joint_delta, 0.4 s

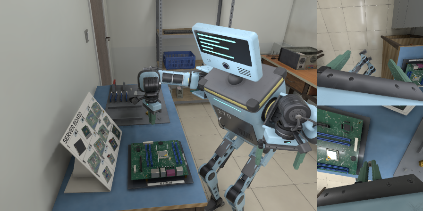R joints 129 43 -80 105 -81 103 67, 498 -201 132, -1 0 -100, -6 -100 0, 11. L joints 153 74 -87 117 114 -115 93, 380 379 225, -1 1 -100, 71 -71 -1, 110. Torso joints 320. Base. Camera 1019 610 751, -50 -72 -48, -82 57 -1

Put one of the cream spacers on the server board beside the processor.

R492335489340467485474489 L493503496505495507498500 T506 B500500500
